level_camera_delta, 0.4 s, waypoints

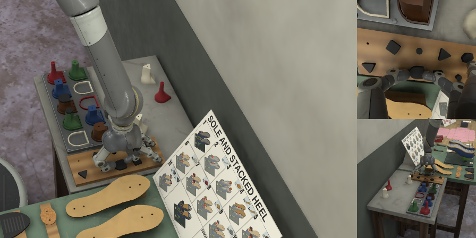R -9 1414 1070, 1 100 0, 89 -1 45, 27, tips 0 -27 158, 30 120 160, 0 24 159, -30 115 165. Base. Camera 1437, 9 74 67, 99 -12 0

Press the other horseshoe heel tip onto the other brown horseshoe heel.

R496470506500501501485t500506497i500487509m500493498r500487508 B500500500
